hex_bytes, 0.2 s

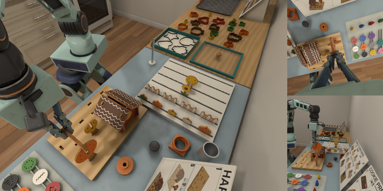R -211 362 161, 0 100 0, -56 0 -83, 7. Base. Camera 609, 0 79 61, 100 0 0

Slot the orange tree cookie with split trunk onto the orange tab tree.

8018008CA800800800F33800800800
